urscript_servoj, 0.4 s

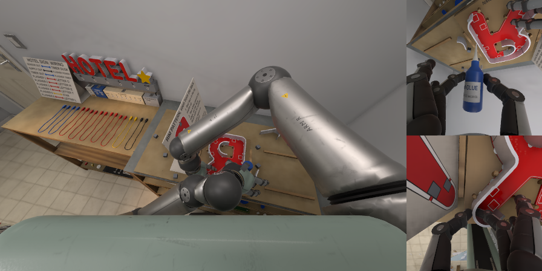R joints 91 -8 -123 107 -68 -13 -63, 361 22 60, 14 -11 -98, -6 -99 11, 1, tips 0 -12 145, 23 80 145, 0 7 147, -23 78 145. L joints 10 1 -64 137 -21 -104 -50, 303 -142 248, 45 -44 -78, 71 71 2, 27, tips 0 24 144, 23 -78 145, 0 -21 147, -23 -78 145. Torso joints 894. Base. Head 0 55. Camera 126 1 729, 57 0 -82, 0 -100 0
servoj([1.5864, -0.1430, -2.1397, 1.8596, -1.1806, -0.2294, -1.0988]) # right
rq_move(252) # right
set_thumb([0.000, -0.012, 0.145]) # right
set_index([0.023, 0.080, 0.145]) # right
set_middle([0.000, 0.007, 0.147]) # right
set_ring([-0.023, 0.078, 0.145]) # right
servoj([0.1698, 0.0255, -1.1171, 2.3856, -0.3607, -1.8145, -0.8767]) # left
rq_move(200) # left
set_thumb([0.000, 0.024, 0.144]) # left
set_index([0.023, -0.078, 0.145]) # left
set_middle([0.000, -0.021, 0.147]) # left
set_ring([-0.023, -0.078, 0.145]) # left
set_torso([0.894])
set_base([0.000, 0.000, 0.0000])
set_head([0.0007, 0.9605])

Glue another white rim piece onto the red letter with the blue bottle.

servoj([1.5844, -0.1429, -2.1421, 1.8582, -1.1797, -0.2305, -1.0998]) # right
rq_move(234) # right
set_thumb([0.000, -0.018, 0.145]) # right
set_index([0.023, 0.081, 0.144]) # right
set_middle([0.000, 0.013, 0.147]) # right
set_ring([-0.023, 0.080, 0.144]) # right
servoj([0.1697, 0.0250, -1.1172, 2.3859, -0.3606, -1.8154, -0.8770]) # left
rq_move(229) # left
set_thumb([0.000, 0.015, 0.142]) # left
set_index([0.023, -0.078, 0.144]) # left
set_middle([0.000, -0.008, 0.143]) # left
set_base([0.000, 0.000, 0.0001])
